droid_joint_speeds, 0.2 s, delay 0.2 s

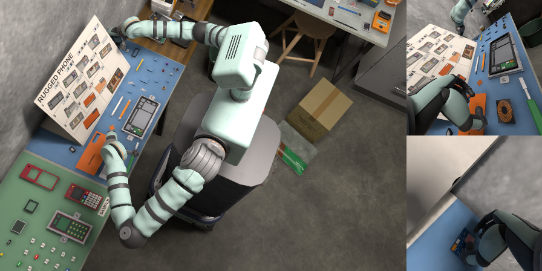R joints 41 31 -32 68 40 -67 58, 612 -257 810, 0 0 -100, 99 -14 0, 13, tips 14 21 90, 14 57 92, 5 36 62. L joints 24 65 -44 123 -141 55 173, 374 195 863, -1 0 -100, -65 76 0, 14, tips 14 -21 91, 14 -58 92, 5 -36 62. Torso joints 294. Base. Camera 80 625 2297, -1 -40 -92, -91 -38 17

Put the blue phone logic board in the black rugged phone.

[0.01, -0.02, -0.01, -0.05, -0.03, 0.05, -0.01, 0.84, 0.000, 0.000, 0.000, 0.000, 0.000, 0.000, 0.000, 0.000, 0.000, 0.00, 0.00, 0.00, 0.00, 0.00, 0.00, 0.00, 0.83, 0.000, 0.000, 0.000, 0.000, 0.000, 0.000, 0.000, 0.000, 0.000, 0.000, 0.000, 0.000, 0.00]
